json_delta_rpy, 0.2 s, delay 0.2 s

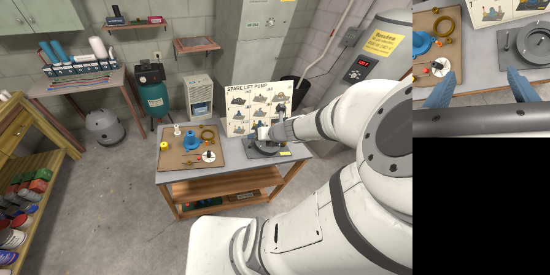R 452 -45 256, 58 21 -79, 17 -98 -13, 72. Base. Camera 2 155 730, 67 4 -74, 6 -100 0

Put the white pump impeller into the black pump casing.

{"arm": {"position": {"x": 3.6, "y": 36.8, "z": -19.9}, "rotation": {"roll": -2.0, "pitch": 0.8, "yaw": 5.8}, "grip": 0.43}}
